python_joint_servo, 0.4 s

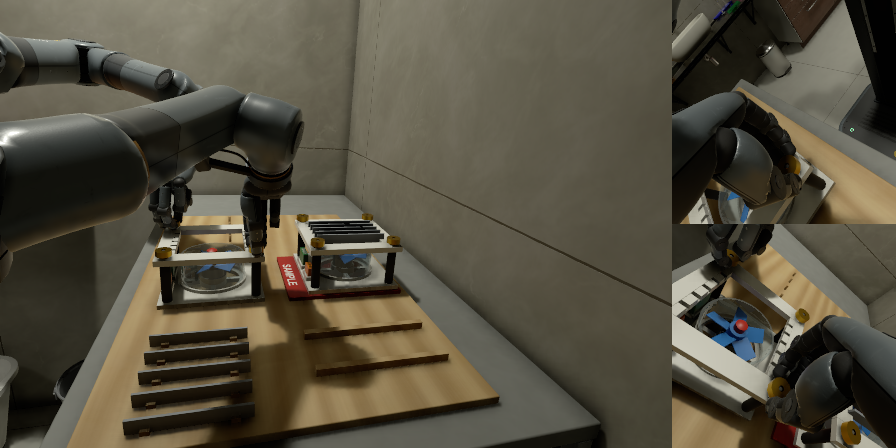R joints 62 41 -57 101 88 -63 -24, 539 44 935, 1 0 -100, 2 100 0, 20, tips 17 29 124, 25 65 124, 6 64 125, -13 40 66. L joints 51 89 -54 130 125 -65 -68, 393 184 935, 0 0 -100, 37 93 0, 18, tips 16 -28 123, 25 -63 125, 6 -63 125, -13 -41 66. Torso joints 634. Base. Camera 500 -567 1171, 26 92 -31, 97 -25 7
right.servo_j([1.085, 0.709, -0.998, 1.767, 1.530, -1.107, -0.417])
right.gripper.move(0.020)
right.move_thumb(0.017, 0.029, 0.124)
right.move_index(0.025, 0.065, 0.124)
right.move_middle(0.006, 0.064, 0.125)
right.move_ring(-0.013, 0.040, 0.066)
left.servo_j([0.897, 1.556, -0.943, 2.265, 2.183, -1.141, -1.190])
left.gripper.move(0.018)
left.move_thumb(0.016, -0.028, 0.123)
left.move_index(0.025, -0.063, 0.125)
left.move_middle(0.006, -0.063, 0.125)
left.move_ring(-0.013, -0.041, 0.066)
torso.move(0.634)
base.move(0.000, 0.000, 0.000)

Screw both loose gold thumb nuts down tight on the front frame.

right.servo_j([1.105, 0.674, -0.981, 1.694, 1.631, -1.169, -0.597])
right.gripper.move(0.003)
right.move_thumb(0.018, 0.038, 0.121)
right.move_index(0.025, 0.062, 0.123)
right.move_middle(0.006, 0.059, 0.123)
right.move_ring(-0.013, 0.040, 0.064)
left.servo_j([0.872, 1.610, -0.938, 2.306, 2.169, -1.044, -1.108])
left.gripper.move(0.001)
left.move_thumb(0.018, -0.042, 0.119)
left.move_index(0.025, -0.058, 0.123)
left.move_middle(0.006, -0.057, 0.122)
left.move_ring(-0.013, -0.041, 0.063)
